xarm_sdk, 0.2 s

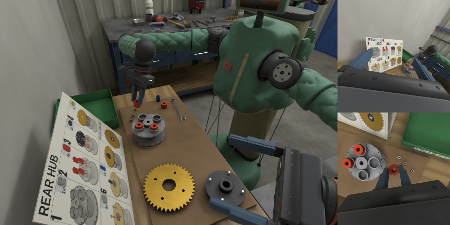R 690 1 126, 31 12 -94, 39 -92 1, 28. L 715 552 345, 59 -80 -7, -79 -60 12, 110. Camera 882 673 616, -35 -69 -63, -88 47 -1
right.set_servo_cartesian([690.2, 0.9, 126.5, 179.5, -19.7, 22.9])
right.set_gripper_position(217)
left.set_servo_cartesian([715.0, 551.7, 345.3, 120.2, -82.0, 6.5])
left.set_gripper_position(850)

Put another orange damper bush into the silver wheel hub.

right.set_servo_cartesian([667.2, 53.0, 140.4, 180.1, -19.7, 26.7])
right.set_gripper_position(0)
left.set_servo_cartesian([714.7, 551.1, 345.6, 120.6, -82.1, 6.2])
